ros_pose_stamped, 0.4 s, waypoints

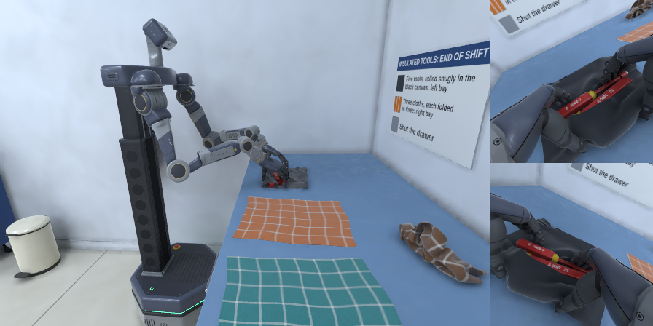R 571 -60 839, 4 29 -96, 100 6 6, 87, tips 15 -4 125, 21 97 126, 4 101 125, -13 99 121, -28 98 105. L 576 59 839, 5 -29 -96, -100 5 -6, 92, tips 15 7 124, 21 -99 126, 4 -100 125, -13 -101 122, -28 -101 104. Base. Camera 587 -1226 1282, -12 95 -30, 99 12 -4
right_pose: {position: {x: 0.5713, y: -0.0603, z: 0.8385}, orientation: {x: -0.675, y: -0.723, z: -0.123, w: 0.085}}
right_gripper: {position: 0.0875}
right_thumb: {thumb_x: 0.0153, thumb_y: -0.0035, thumb_z: 0.1253}
right_index: {index_x: 0.0207, index_y: 0.0971, index_z: 0.1264}
right_middle: {middle_x: 0.0036, middle_y: 0.1007, middle_z: 0.1252}
right_ring: {ring_x: -0.0129, ring_y: 0.0989, ring_z: 0.1214}
right_little: {little_x: -0.0279, little_y: 0.0984, little_z: 0.1053}
left_pose: {position: {x: 0.5763, y: 0.0591, z: 0.8388}, orientation: {x: 0.678, y: -0.720, z: 0.122, w: 0.083}}
left_gripper: {position: 0.0916}
left_thumb: {thumb_x: 0.0147, thumb_y: 0.0068, thumb_z: 0.1243}
left_index: {index_x: 0.0210, index_y: -0.0995, index_z: 0.1256}
left_middle: {middle_x: 0.0039, middle_y: -0.1002, middle_z: 0.1252}
left_ring: {ring_x: -0.0126, ring_y: -0.1005, ring_z: 0.1215}
left_little: {little_x: -0.0277, little_y: -0.1011, little_z: 0.1039}
base: {forward: 0.0000, left: 0.0000, turn_left: 0.000}

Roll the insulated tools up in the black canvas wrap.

right_pose: {position: {x: 0.5712, y: -0.0604, z: 0.8388}, orientation: {x: -0.675, y: -0.723, z: -0.124, w: 0.083}}
right_gripper: {position: 0.0640}
right_thumb: {thumb_x: 0.0152, thumb_y: 0.0152, thumb_z: 0.1278}
right_index: {index_x: 0.0207, index_y: 0.0879, index_z: 0.1275}
right_middle: {middle_x: 0.0036, middle_y: 0.0944, middle_z: 0.1255}
right_ring: {ring_x: -0.0124, ring_y: 0.0956, ring_z: 0.1219}
right_little: {little_x: -0.0281, little_y: 0.0999, little_z: 0.1052}
left_pose: {position: {x: 0.5747, y: 0.0597, z: 0.8397}, orientation: {x: 0.678, y: -0.720, z: 0.124, w: 0.081}}
left_gripper: {position: 0.0808}
left_thumb: {thumb_x: 0.0147, thumb_y: -0.0004, thumb_z: 0.1254}
left_index: {index_x: 0.0210, index_y: -0.0951, index_z: 0.1260}
left_middle: {middle_x: 0.0039, middle_y: -0.0968, middle_z: 0.1256}
left_ring: {ring_x: -0.0126, ring_y: -0.0943, ring_z: 0.1215}
left_little: {little_x: -0.0276, little_y: -0.0972, little_z: 0.1062}
base: {forward: 0.0001, left: 0.0000, turn_left: 0.000}
